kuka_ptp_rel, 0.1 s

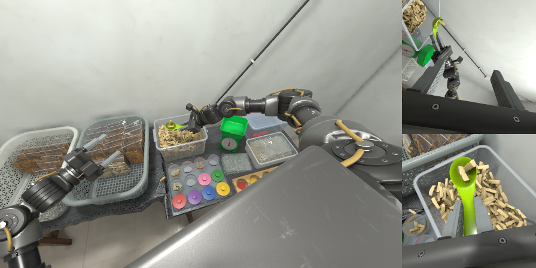R joints 56 48 -82 93 -22 -11 -121, 620 -218 228, 54 53 -65, 78 -61 14, 18. L joints 17 14 1 106 -66 -5 144, 545 95 379, 46 -88 -7, 30 8 95, 75. Torso joints 900. Base. Head -30 52. Camera 115 -39 839, 53 -31 -79, -50 -87 0

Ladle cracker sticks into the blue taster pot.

R: PTP_REL {A1 2.78, A2 -0.50, A3 -1.08, A4 -1.59, A5 -3.03, A6 3.16, A7 -3.47}
R: GRIP(10.6)
L: PTP_REL {A1 1.77, A2 -2.53, A3 -1.08, A4 -4.13, A5 -0.55, A6 -1.67, A7 1.99}
